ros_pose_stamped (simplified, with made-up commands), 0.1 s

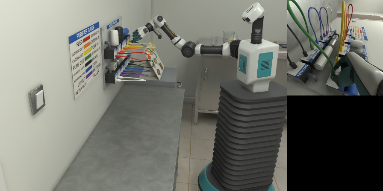R 688 -513 1189, 76 -33 -56, 40 92 0, 1, tips 13 36 123, 16 59 125, 6 45 63, -10 43 56, -22 42 51. Base. Camera 1074 1535 1668, -21 -89 -40, -97 22 0
pose: {position: {x: 0.6876, y: -0.5130, z: 1.1892}, orientation: {x: 0.178, y: 0.865, z: -0.094, w: 0.460}}
gripper: {position: 0.0011}
thumb: {thumb_x: 0.0130, thumb_y: 0.0357, thumb_z: 0.1233}
index: {index_x: 0.0159, index_y: 0.0589, index_z: 0.1251}
middle: {middle_x: 0.0064, middle_y: 0.0447, middle_z: 0.0628}
ring: {ring_x: -0.0100, ring_y: 0.0431, ring_z: 0.0559}
little: {little_x: -0.0219, little_y: 0.0420, little_z: 0.0513}
base: {forward: 0.0000, left: 0.0000, turn_left: 0.000}

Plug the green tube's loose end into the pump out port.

pose: {position: {x: 0.6898, y: -0.5134, z: 1.1895}, orientation: {x: 0.179, y: 0.865, z: -0.095, w: 0.459}}
gripper: {position: 0.0000}
thumb: {thumb_x: 0.0150, thumb_y: 0.0457, thumb_z: 0.1203}
index: {index_x: 0.0179, index_y: 0.0489, index_z: 0.1221}
middle: {middle_x: 0.0064, middle_y: 0.0443, middle_z: 0.0633}
ring: {ring_x: -0.0103, ring_y: 0.0426, ring_z: 0.0562}
little: {little_x: -0.0214, little_y: 0.0414, little_z: 0.0515}
